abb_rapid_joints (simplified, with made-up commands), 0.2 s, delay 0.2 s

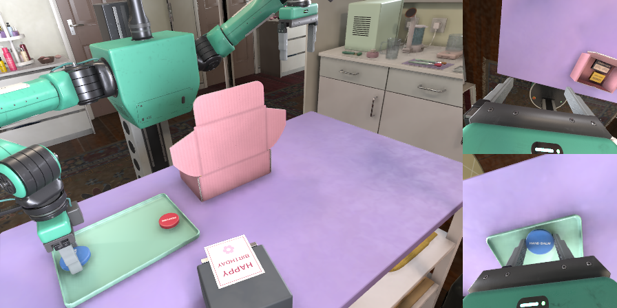R joints 100 68 -103 93 -86 86 -57, 584 -481 819, 1 1 -100, -99 15 -1, 56. L joints 135 41 -114 93 123 -96 47, 563 237 1084, 0 0 -100, 0 -100 0, 110. Torso joints 461. Base. Camera 1146 -479 1276, -69 52 -49, 64 77 -8
T_ROB_R: MoveAbsJ [100.2,68.4,-102.8,93.1,-86.2,85.7,-57.2], v10, fine, tool0;
T_ROB_R: g_MoveTo 56.5;
T_ROB_L: MoveAbsJ [135.0,40.7,-113.6,93.4,123.0,-96.1,47.4], v10, fine, tool0;
T_ROB_L: g_MoveTo 110.0;
Set_torso [460.9];
Set_base [0.0,0.0,0.0];

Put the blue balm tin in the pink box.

T_ROB_R: MoveAbsJ [103.8,67.4,-99.5,98.6,-84.2,91.5,-50.3], v300, fine, tool0;
T_ROB_R: g_MoveTo 55.2;
Set_base [0.1,0.0,0.0];
